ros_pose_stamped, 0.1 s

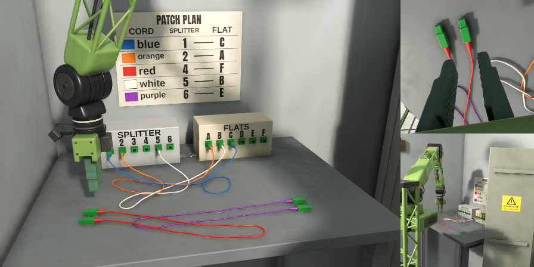R 918 235 68, 0 0 -100, 79 -61 0, 26. Base. Camera 212 545 444, 71 -63 -32, -67 -74 -1
pose: {position: {x: 0.9181, y: 0.2355, z: 0.0682}, orientation: {x: -0.899, y: -0.439, z: 0.002, w: 0.001}}
gripper: {position: 0.0258}
base: {forward: 0.0000, left: 0.0000, turn_left: 0.000}

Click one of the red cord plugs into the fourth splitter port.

pose: {position: {x: 0.9201, y: 0.2377, z: 0.0592}, orientation: {x: -0.899, y: -0.438, z: 0.002, w: 0.001}}
base: {forward: 0.0001, left: 0.0000, turn_left: 0.000}
